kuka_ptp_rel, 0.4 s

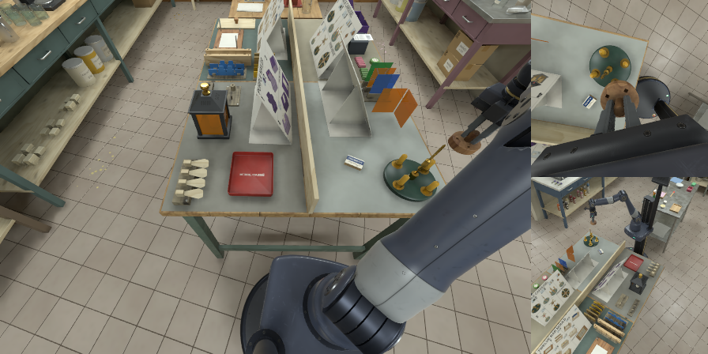R joints 32 39 54 1 87 18, 518 -284 1165, 1 1 -100, -76 -65 -1, 18. Torso joints 578. Base. Camera 9 167 1590, 53 11 -84, 21 -98 0

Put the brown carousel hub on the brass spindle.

PTP_REL {A1 -1.82, A2 7.83, A3 -10.81, A4 -0.02, A5 3.07, A6 1.40}
GRIP(0.1)
